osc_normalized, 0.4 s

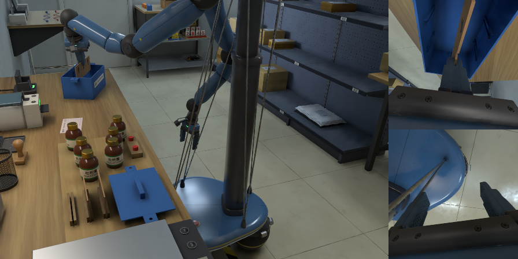R 120 -208 527, 10 3 -99, 64 -77 4, 94. L 619 -125 999, -3 -37 -93, 100 -6 0, 2. Base. Camera 141 1484 1465, -3 -89 -45, -100 2 2

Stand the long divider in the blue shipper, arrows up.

[0.000, 0.000, 0.000, 0.000, 0.000, 0.000, -1.00, 0.000, 0.001, -0.258, 0.000, 0.000, 0.000, 0.99, 0.000, 0.000, 0.000]
